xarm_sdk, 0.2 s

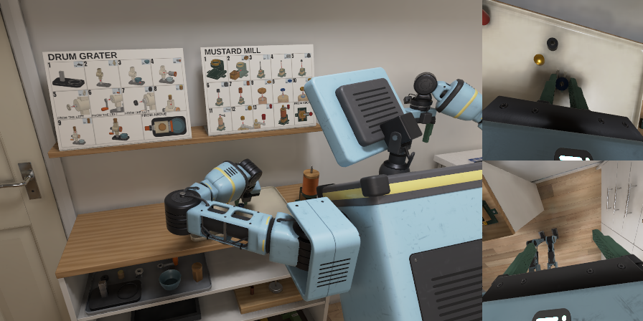R 437 -334 275, 0 0 -100, 0 -100 0, 110. L 577 285 34, 50 1 -86, 0 -100 0, 25. Base. Camera -441 551 674, 89 -23 -40, -26 -97 -1
right.set_servo_cartesian([437.5, -334.2, 275.2, 180.0, 0.0, 0.0])
right.set_gripper_position(850)
left.set_servo_cartesian([577.2, 285.1, 33.5, -179.7, -30.2, 0.1])
left.set_gripper_position(192)
base.move(0.0, 0.0, 0.0)

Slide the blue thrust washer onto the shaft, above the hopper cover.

right.set_servo_cartesian([437.3, -334.3, 275.2, 180.0, 0.0, 0.0])
left.set_servo_cartesian([571.8, 268.0, 50.3, -179.7, -30.2, 0.1])
left.set_gripper_position(149)
base.move(-0.1, 0.1, 0.0)
